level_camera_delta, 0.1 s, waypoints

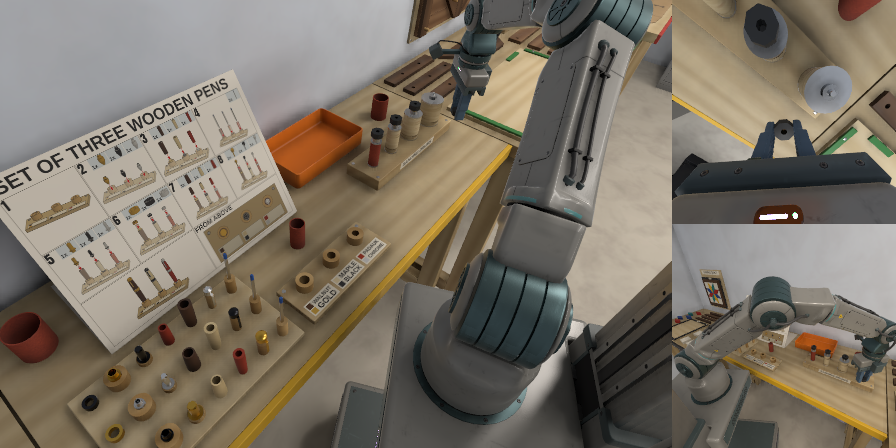R 322 540 889, 0 100 1, -8 -1 100, 25. Base. Camera 1495, 4 73 68, 100 -5 0

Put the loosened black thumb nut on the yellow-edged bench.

R510565490500585500475 B500500500
